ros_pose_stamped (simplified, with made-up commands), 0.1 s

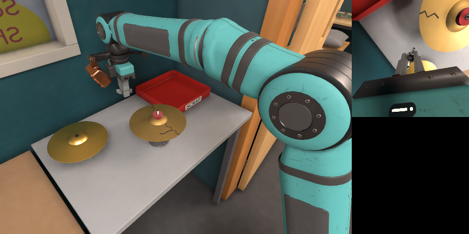R 780 -261 160, 0 0 -100, -88 47 0, 17. Camera 329 241 587, 33 -69 -64, -89 -45 2
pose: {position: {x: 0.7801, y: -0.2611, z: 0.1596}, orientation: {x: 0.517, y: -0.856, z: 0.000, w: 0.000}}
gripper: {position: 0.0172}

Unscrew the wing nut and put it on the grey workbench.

pose: {position: {x: 0.8100, y: -0.2646, z: 0.1226}, orientation: {x: 0.699, y: -0.715, z: 0.000, w: 0.000}}
gripper: {position: 0.0009}
